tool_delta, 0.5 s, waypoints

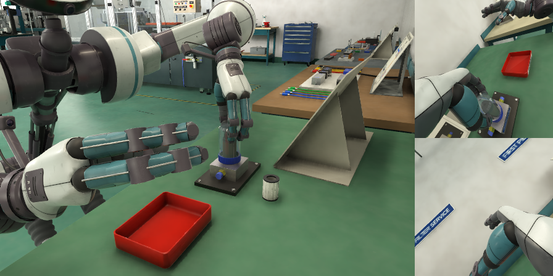R -49 142 337, 92 -5 39, 34 -40 -85, 119, tips 21 -13 152, 30 130 154, 6 130 155. L 52 267 721, -2 100 0, -33 0 94, 46, tips 20 -23 153, 34 -91 155, 9 -90 154. Camera 393, -1 37 93, 100 2 0

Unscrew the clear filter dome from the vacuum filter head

R500500500 L501501501500499407485t505484498i499508499m500506498
